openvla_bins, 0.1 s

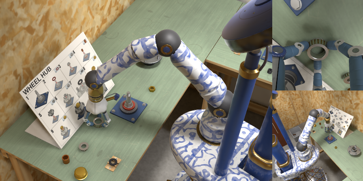R -163 132 1714, -1 69 72, -9 72 -69, 42, tips 0 -28 146, 25 15 146, -25 14 146. Base. Camera 2203, 0 -69 -73

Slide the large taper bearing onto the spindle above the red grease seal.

128 128 128 128 128 128 48 128 128 128 128 128 128 128 128 128 128 128 128
